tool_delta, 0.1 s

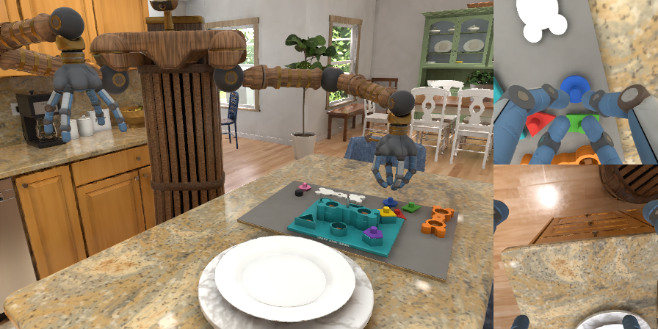R -478 191 988, 0 100 0, 100 0 -1, 195, tips 0 -110 179, 109 0 179, 0 109 179, -109 0 179. L 502 447 1132, 0 100 0, 10 0 99, 27, tips 0 24 179, 24 0 179, 0 -23 178, -24 0 179. Base. Camera 543, -1 31 95, 100 3 0

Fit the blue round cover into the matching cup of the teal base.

R500500500r500500500 L500499514500500505500t500500500i500500500m500500500r501500500 B500500500
